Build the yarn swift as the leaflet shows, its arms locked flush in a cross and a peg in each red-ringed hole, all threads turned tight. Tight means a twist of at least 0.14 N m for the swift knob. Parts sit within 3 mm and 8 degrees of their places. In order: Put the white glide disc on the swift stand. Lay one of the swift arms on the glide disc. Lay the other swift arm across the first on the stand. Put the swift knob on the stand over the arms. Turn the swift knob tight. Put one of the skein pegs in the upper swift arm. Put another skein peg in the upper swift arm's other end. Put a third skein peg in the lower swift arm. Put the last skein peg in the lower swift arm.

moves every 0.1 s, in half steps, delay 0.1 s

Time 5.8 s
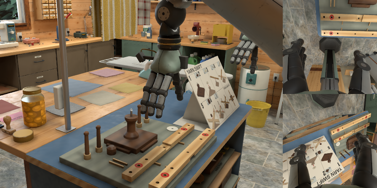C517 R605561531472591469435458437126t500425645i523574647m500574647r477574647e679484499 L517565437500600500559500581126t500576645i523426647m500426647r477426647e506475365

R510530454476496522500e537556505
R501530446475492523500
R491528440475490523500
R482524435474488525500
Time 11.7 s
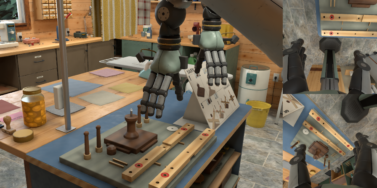C517 R555558486500600500524500403126t500425645i523574647m500574647r477574647e628468497 L516565437500600500559500581126t500576645i523426647m500426647r477426647e506475365

B513486511
B523476519
B531468525
R499506513 B537461530
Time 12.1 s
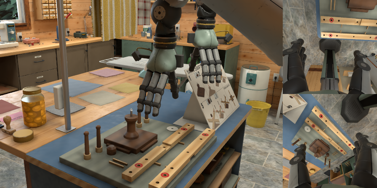C517 R550558492500600501527501404126t500425645i523574647m500574647r477574647e623468504 L513565441500600500556500583126t500576645i523426647m500426647r477426647e505475369

B541457534
B542457535
B541458535
B537462531
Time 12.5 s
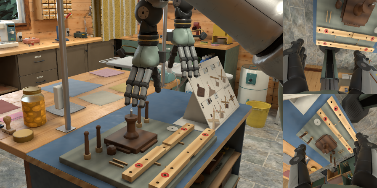C517 R534559511500600500537500407126t500425645i523574647m500574647r477574647e607468528 L502566457500600499547501588126t500576645i523426647m500426647r477426647e503475382

B531468526
B522476519
B512486511
hold
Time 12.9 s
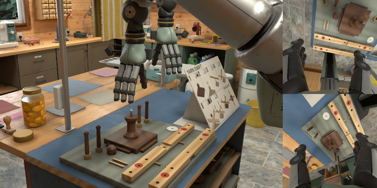C517 R521559522500600500543499410126t500425645i523574647m500574647r477574647e592468546 L494566466500600499540501591126t500576645i523426647m500426647r477426647e500475392

hold
hold
hold
hold
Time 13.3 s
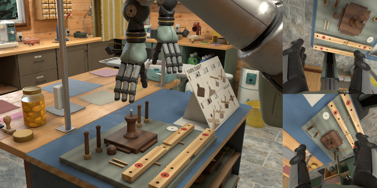C517 R522558520500600500544500410126t500425645i523574647m500574647r477574647e591468548 L495565464500600500540500592126t500576645i523426647m500426647r477426647e500475392

hold
hold
hold
hold
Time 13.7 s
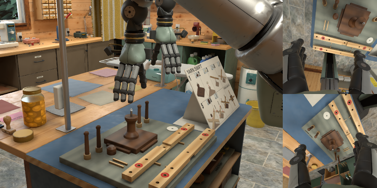C517 R521559522500600500544500410126t500425645i523574647m500574647r477574647e591468548 L494566466500600499540501592126t500576645i523426647m500426647r477426647e499475393

hold
Li500499500r500499500
Li500493497r500493497
Li500486493r500486493
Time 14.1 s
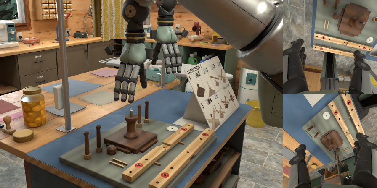C517 R522558522500600500544500410126t500425645i523574647m500574647r477574647e591468548 L494565465500600500540500592126t500576645i523425646m500426647r477425646e500475393

Li500482490r500482490
Li500479486r500479486
Li500484489r500484489
Li500490492r500490492
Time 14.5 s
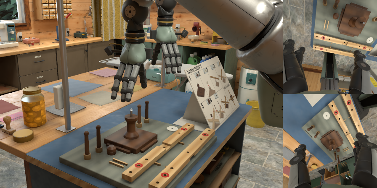C517 R522558522500600500544500410126t500425645i523574647m500574647r477574647e591468548 L494565465500600499540500592126t500576645i523405635m500426647r477405635e500475393

Li500495496r500495496
hold
R504506499500504500500t500502500i500497500m500497500r500497500 L500502500500496500500t500497500m500503500
R510522503500516500500t500506500i500494500m500494500r500494500 L494510505500484500500t500494500m500506500e504498512
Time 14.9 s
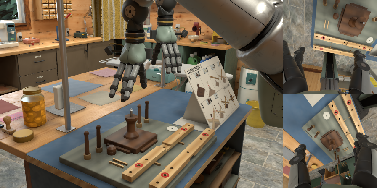C517 R522559522500600500543500410126t500425645i523574647m500574647r477574647e591468548 L494566465500600500540500592126t500576645i523398629m500426647r477398629e500475393

R513542507500532500500t500509500i500491500m500491500r500491500 L484518512500472500500t500491500m500509500e505500519
R519564515500546500500t500511500i500490500m500490500r500490500 L476526518500458500500t500489500m500510500e495516526
R523580517500556500500t500510500i500489500m500489500r500489500 L470536523500446500500t500490500m500511500e486532531
R525588519500560503500t500508500i500489500m500489500r500489500 L465540527500440500500t500492500m500511500
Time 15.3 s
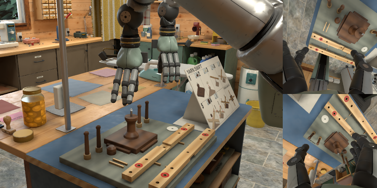C517 R525570524501600500518500402110t500435646i523563647m500563647r477563647e590473552 L490570469500600499516500599111t500565645i523398629m500437647r477398629e500476396

R525588519500562503500t500506500i500489500m500489500r500489500e498568544 L463540528501440502500t500494500m500511500
R527588519500564500500t500506500i500489500m500489500r500489500e497574542 L465540527501438502500t500494500m500511500
R528586517500562500500t500506500i500489500m500489500r500489500e497564532 L469540526501440502500t500494499m500511500
R528588517500562500500t500507499i500489500m500489500r500489500e501564532 L468542524501438502500t500493499m500511500
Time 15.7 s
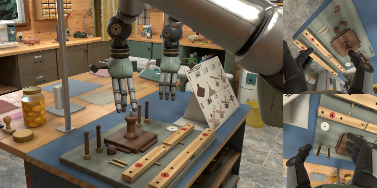C517 R530589529500600500471500404090t500442646i523550647m500550647r477550647e590487561 L482580475500600500470501595090t500558646i523398629m500450647r477398629e496485404

R525586516501556502500t500508499i500489500m500489500r500489500e500572530 L471542522501446502500t500492499m500512500
R520580513501540502500t500509500i500496500m500496500r500496500 L477546515501468502500t500492500m500512500
R514568509500524500500t500510500i500495500m500495500r500495500 L483546511500486500500t500491500m500511500
R509550506t500510500i500496500m500496500r500496500e498544511 L489540506t500491500m500505500
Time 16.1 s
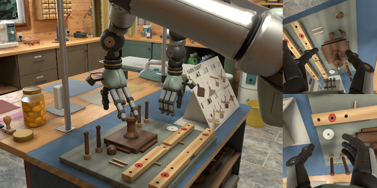C517 R535608532500600500439500421072t500450645i523540647m500540647r477540647e591501567 L476590480500600500441500581069t500550645i523398629m500463647r477398629e494494410

R507532502t500510500e504540512 L496526501t500491500m500505500
R506512498t500500499i500499500m500499500r500499500 L499510498t500491500
R502500496501500502500t500507499i500494499m500494499r500494499 Lt500490500m500502500
Rt500501500i500499500m500499500r500499500 Lt500499500m500503500
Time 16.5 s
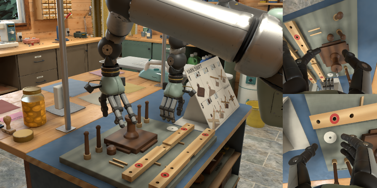C517 R536614533500600500437500422061t500458645i523537647m500537647r477537647e591508568 L475595481500600500441500581054t500541645i523398629m500468647r477398629e494498412

R500498497 Lt500493499i500503502m500512497r500503502
Rt500503500i500502500m500502500r500502500 Lt500498500i500500499m500500499r500500499
Lt500495500i500499499m500498500r500499499
R500498500 L504498495
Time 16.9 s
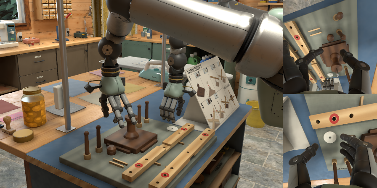C517 R536614533500600500437500422057t500460645i523536647m500536647r477536647e591508569 L475595481500600500441500581044t500536645i523399630m500474645r477399630e494498413

Li500499500r500499500
hold
Lt500499500
hold
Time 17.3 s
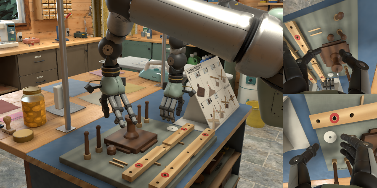C517 R536614534500600500437500422056t500462645i523536647m500536647r477536647e591508569 L475594481500600500441500581046t500533645i523397629m500470647r477397629e494498412

hold
R500504497 L500516497
R500512497 L499538496
R499520496 L498552497
R498522497 L499556498
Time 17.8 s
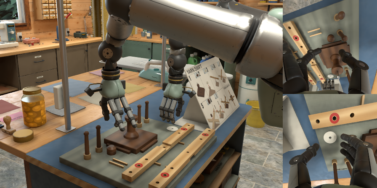C517 R536615534500600500437500422056t500462645i523536647m500536647r477536647e590509569 L475599480500600499441500581045t500533645i523398629m500470647r477398629e493501413

R500522497 L500558497
R502522496e494522502 L503556498
R502522496e494528502 L502554496
R502522499e493526500 L502556496
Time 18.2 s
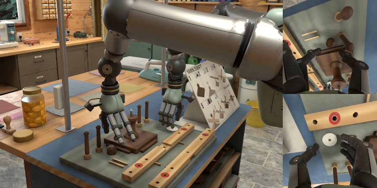C517 R535621533500600500437500422056t500462645i523536647m500536647r477536647e589514569 L474613481500600499441501581045t500533645i523398630m500470647r477398630e492510415

R502520499e496520501 L502552499
R500516497 L502548499
L502530496
R500500497 L502510496
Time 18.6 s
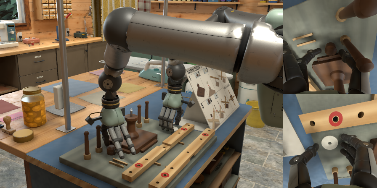C517 R535625533500600500437500422056t500462645i523536647m500536647r477536647e588516569 L474623481500600499441501581045t500533645i523398630m500470647r477398630e492516417

hold
hold
Lt500497500m500503500
R500500497 L500496497t500495500m500505500
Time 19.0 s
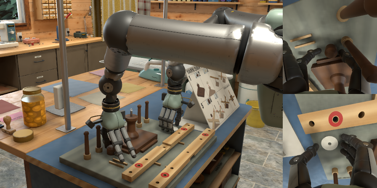C517 R535626533500600500437500422056t500462645i523536647m500536647r477536647e588517569 L475625480500600499441500581045t500533645i523398630m500470647r477398630e492517417

R500502497 Lt500495500
R500506497 Lt500495500m500505500
R500498497 Lt500495500m500505500
Lt500495500m500505500
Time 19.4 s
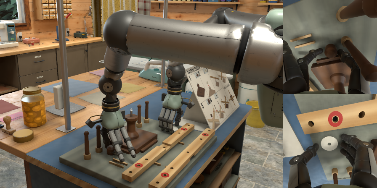C517 R535626533500600500437500422055t500462645i523535646m500536646r477536647e588517569 L474624480500600500441500581035t500528645i523398630m500475646r477398630e492517417

R502498499 Lt500495500m500505500
Lt500499500m500501500
Lt500497499i500502501m500505498r500502501
Li500503503m500505498r500503503
Ri500499500m500499500r500499500 Lt500494499i500504503m500508498r500504503
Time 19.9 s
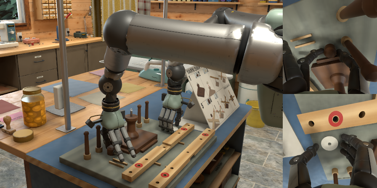C517 R535626533500600500437500422056t500462645i523536647m500536647r477536647e588517569 L474624480500600499441500581030t500525645i523400631m500478646r477400631e492517417

Rt500504500i500496500m500496500r500496500 Lt500489497i500506505m500516495r500506505
Rt500505500i500495500m500495500r500495500 L500498497t500483494i500506505m500524491r500506505
Rt500505500m500495500r500495500 Li500506505r500506505
Rt500505500i500495500m500495500r500495500 Li500507505r500507505
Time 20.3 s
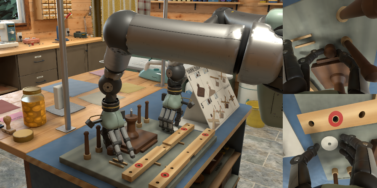C517 R535626533500600500437500422050t500465645i523534647m500533647r477533647e588517569 L474624480500600499441500581028t500524645i523405635m500479646r477405635e492517417

Rt500505500i500495500m500495500r500495500 Lt500485495
Rt500505500i500495500m500495500r500495500
Rt500505500i500495500m500495500r500495500 Li500504502r500504502
Rt500505500i500495500m500495500r500495500 Li500504503r500504503
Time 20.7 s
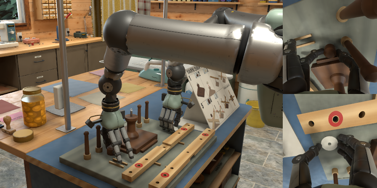C517 R535626533500600500437500422038t500471645i523529647m500527647r477527647e588517569 L474624480500600499441500581027t500524645i523411640m500479646r477411640e492517417

Rt500505500i500495500m500495500r500495500 Li500505503r500505503
Rt500502500i500495500m500499500r500495500
Rt500499500i500495500r500495500 Li500500499r500500499
Rt500499500i500495500r500495500 Li500500499r500500499
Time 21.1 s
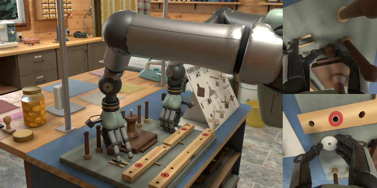C517 R535626533500600500437500422035t500473645i523523647m500525647r477521647e588517569 L474624480500600499441500581027t500524645i523416643m500479646r477416643e492517417

Ri500495500r500495500 Li500502501r500502501
Ri500495500r500495500 Li500505503r500505503
Ri500495500r500495500
Ri500495500r500495500
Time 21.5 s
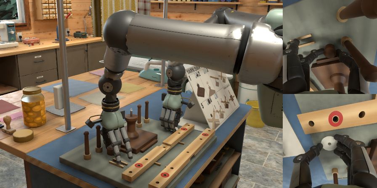C517 R535626533500600500437500422035t500472645i523518647m500525647r477515647e588517569 L474624480500600499441500581027t500524645i523419644m500479646r477419644e492517417

Ri500495500r500495500
Ri500495500r500495500
Ri500495500r500495500
Ri500494500r500494500
Ri500494500r500500499
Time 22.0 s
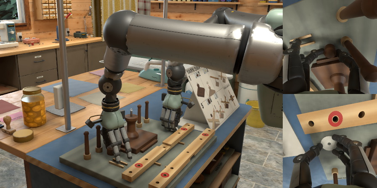C517 R535626533500600500437500422036t500471645i523513647m500525647r477511647e588517569 L474624480500600499441500581027t500524645i523420645m500479646r477420645e492517417

Ri500493499
Ri500492499r500501499
Rt500503499i500496498m500499499r500498499
Rt500509498i500495497m500496499r500495499
Rt500514496i500492496m500493498r500492498
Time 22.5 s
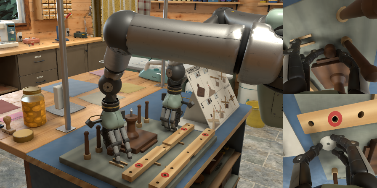C517 R535626533500600500437500422035t500472645i523510647m500524646r477510646e588517569 L474624480500600499441500581027t500524645i523420645m500479646r477420645e492517417

Rt500515495i500492496m500493498r500491497
hold
hold
R500484497
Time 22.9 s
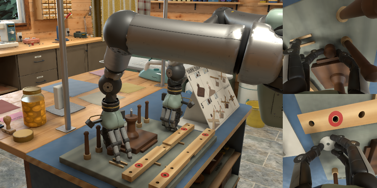C517 R535626533500600500437500422026t500475644i523510647m500519645r477509647e588517569 L474624480500600499441500581027t500524645i523420645m500479646r477420645e492517417

R499468496 L500496497
R497456492t500508498i500494498m500500501r500494498 L502478496
R494448489 L502456496
R483434485 L502432496
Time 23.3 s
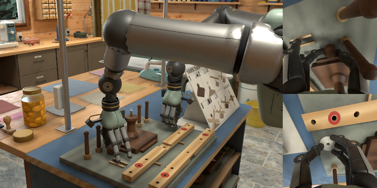C517 R535621533500600500437500422026t500475644i523510647m500519645r477509647e589514569 L474623481500600499441500581027t500524645i523420645m500479646r477420645e492516416

R475424477 L502414496
R468420471e473454481 L502398496
R464422469500498500500e465444471 L502388496
R459428466500490500500e461438465 L501382492
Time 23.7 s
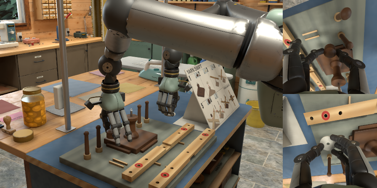C517 R530605529500600500437500422026t500475644i523510647m500519646r477509647e587507567 L474605480500600500441500581027t500524645i523421645m500479646r477421645e492505413

R458444464500478500500e458450464 L501392482500494500500e519430483
R457458467500458500500 L497416467500464500500e511444469
R461472469502442499500 L495446451500434500500e503462458
R461480469502434499500t500509497m500499499 L494462439499418498500e497472450
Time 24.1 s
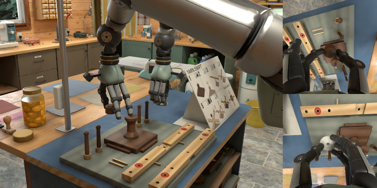C517 R519592522500600500457500410026t500475644i523510647m500519646r477509647e577494558 L474582476499600500427499569027t500524645i523421645m500479646r477421645e495489404

R457482467500432500500t500510497i500493497r500493497 L493466432499416498500e499470443
R457486467500432500500t500512496i500492497m500498499r500492497 L495470431500416500500e498476441
R459488466500434500500i500491496 L495470431500416500500e504476442
R458490464500432500500 L494468429499416498500e504480442
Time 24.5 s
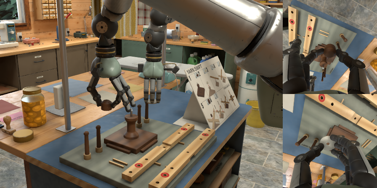C517 R511590516500600500500500400026t500475644i523510647m500519645r477509647e571491552 L472576464499600500402499520027t500524645i523421645m500479646r477421645e495484394

R457490467501434502500 L493468432499418498500e509476446
R457490467501434502500 L493468432500416500500e509480443
R457490467500434500500e458498459 L495468431500416500500e512482443
R461490469500438500500 L496468435499418498500e513482448
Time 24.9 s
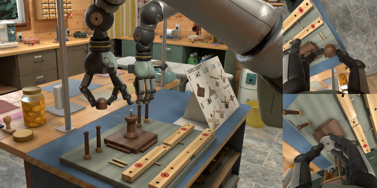C517 R500587508500600500554500416026t500475644i523510647m500519645r477509647e560488541 L471568447499600500413500451027t500524645i523421645m500479646r477421645e497478376

R467492473501446502500 L495472441499426498500e512488456
R475494481501460502500 L498478454500442500500e510490467
R483494485500470500500t500510497i500493497m500499500r500493497 L500484467500458500500e513486480
R494496492500484500500t500509497r500494497 L501490484499478498500e508490497
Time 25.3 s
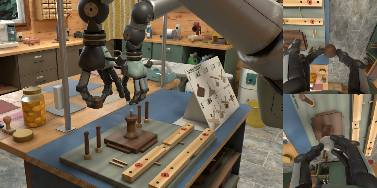C517 R493586503500600500579500439026t500475644i523510647m500519645r477509647e556487536 L469563436500600500444500417027t500524645i523421645m500479646r477421645e499475369

R500498500t500508497i500494497m500501500 Le502498506
hold
hold
hold
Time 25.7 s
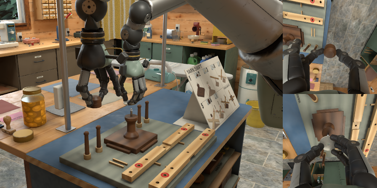C517 R492586503500600500583500445026t500475644i523510647m500519645r477509647e555486534 L469562434500600500452500412027t500524645i523421645m500479646r477421645e501474368

hold
R504498499 L506498501
R506498501
hold
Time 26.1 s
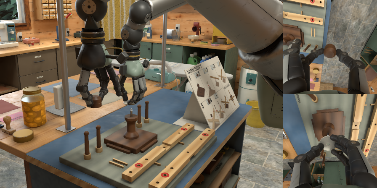C517 R492586502500600500583500444027t500475644i523510647m500520645r477509647e555486534 L469562434500600500452500412027t500524645i523421645m500479646r477421645e501474368

hold
hold
R506510505
R507520510 L504498499
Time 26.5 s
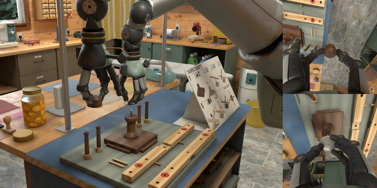C517 R492586503500600500583500444027t500475644i523510647m500520645r477509647e556487535 L469562434500600500452500412027t500524645i523421645m500479646r477421645e501474368

R507524510
R506520505
R506512501
hold
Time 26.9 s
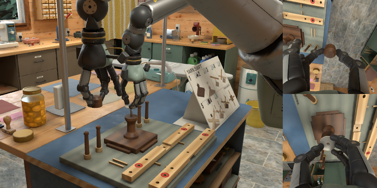C517 R493590504500600500583500444027t500475644i523510647m500520645r477509647e555489536 L469562434500600500452500412027t500524645i523421645m500479646r477421645e501474368

hold
hold
hold
R501500502
R501502502
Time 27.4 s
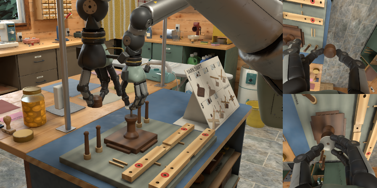C517 R494591504500600500583500444027t500475644i523510647m500520645r477509647e555489536 L469562434500600500452500412027t500524645i523421645m500479646r477421645e501474368

R500506500
R502506499
R503506500
R503504500
